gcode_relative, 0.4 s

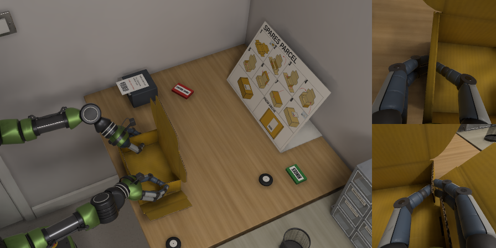R 605 -114 809, 90 -11 -43, -12 -99 0, 0, tips 0 -9 145, 12 6 146, -12 5 146. L 610 103 786, 66 -2 -75, -3 -100 0, 3, tips 0 6 140, 12 -15 145, -12 -15 145. Base. Camera 354 -854 2121, 26 57 -78, 91 -42 0

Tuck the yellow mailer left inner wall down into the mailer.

T1 G91 G1 X0.0 Y0.0 Z0.0 A0.0 B0.0 C0.0 S0.1
T2 G91 G1 X0.9 Y4.7 Z0.2 A0.0 B0.0 C0.0 S0.0
T2 M100 (thumb) 0.0 -0.7 1.1
T2 M100 (index) 0.0 3.4 -1.1
T2 M100 (middle) 0.0 3.1 -0.9
